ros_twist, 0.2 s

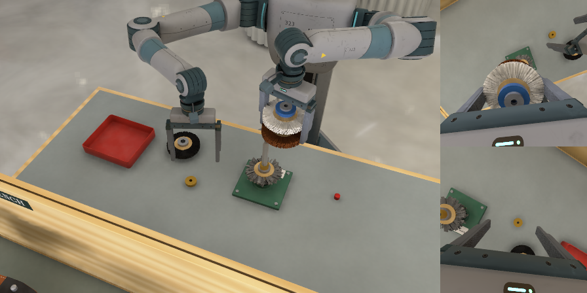R 690 -219 133, 20 4 -98, 28 -96 1, 128. L 653 38 299, 0 0 -100, -32 -95 0, 116. Base. Camera 1433 152 1082, -63 -24 -74, -33 94 -3

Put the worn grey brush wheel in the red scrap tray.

right_twist: {linear: {x: -0.191, y: 0.067, z: 0.053}, angular: {x: 0.13, y: -0.35, z: -0.11}}
right_gripper: {position: 0.128}
left_twist: {linear: {x: 0.068, y: 0.222, z: 0.000}, angular: {x: 0.00, y: 0.00, z: 0.00}}
left_gripper: {position: 0.109}
cmd_vel: {linear: {x: 0.000, y: 0.000}, angular: {z: 0.00}}
